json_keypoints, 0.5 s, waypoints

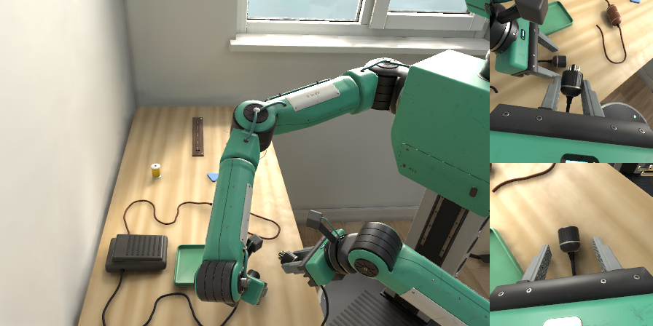R 609 -170 18, -60 -24 -76, -36 93 0, 66. L 557 -95 123, 7 -70 -71, -98 -18 8, 31. Camera 1026 231 756, -57 -59 -57, -75 66 5
{"right": {"points": [681.4, -141.9, 109.0, 624.3, -210.3, 17.9, 593.3, -130.3, 17.6]}, "left": {"points": [549.0, -11.0, 209.0, 532.6, -99.0, 125.2, 582.2, -90.1, 121.4]}}

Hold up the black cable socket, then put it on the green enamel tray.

{"right": {"points": [681.5, -142.8, 109.4, 612.3, -180.0, 18.0, 605.1, -160.6, 17.9]}, "left": {"points": [548.9, -10.7, 208.9, 547.5, -96.2, 124.1, 567.4, -92.6, 122.6]}}
